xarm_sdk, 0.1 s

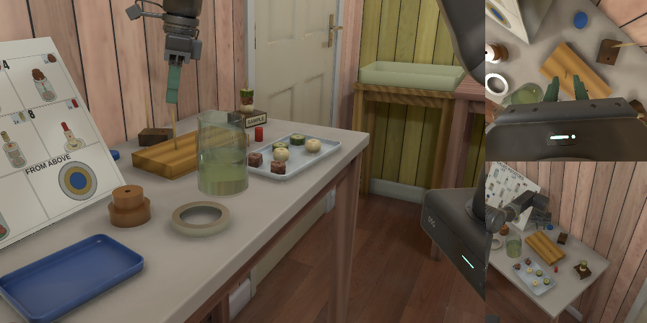R 655 -236 145, 19 3 -98, 11 -99 0, 28. Camera 551 628 340, -4 -93 -37, -100 5 -2
arm.set_servo_cartesian([654.8, -235.7, 144.6, -179.7, -11.0, 6.2])
arm.set_gripper_position(214)

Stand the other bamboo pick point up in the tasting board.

arm.set_servo_cartesian([659.9, -246.4, 192.9, -179.8, -10.5, -1.3])
